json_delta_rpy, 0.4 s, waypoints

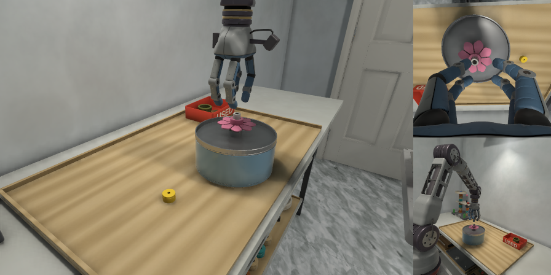R 765 158 198, 0 0 -100, 0 100 0, 37, tips 19 -26 147, 18 27 146, -18 27 147, -18 -27 147. Base. Camera 509 640 362, 50 -75 -44, -83 -56 1

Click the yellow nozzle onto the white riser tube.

{"arm": {"position": {"x": 41.2, "y": 123.9, "z": -54.8}, "rotation": {"roll": 0.0, "pitch": 0.1, "yaw": 0.0}, "grip": 0.30, "thumb": {"thumb_x": 0.0, "thumb_y": -0.1, "thumb_z": 0.0}, "index": {"index_x": 0.0, "index_y": 0.2, "index_z": -0.1}, "middle": {"middle_x": 0.0, "middle_y": 0.3, "middle_z": 0.0}, "ring": {"ring_x": 0.0, "ring_y": -0.3, "ring_z": -0.1}}}
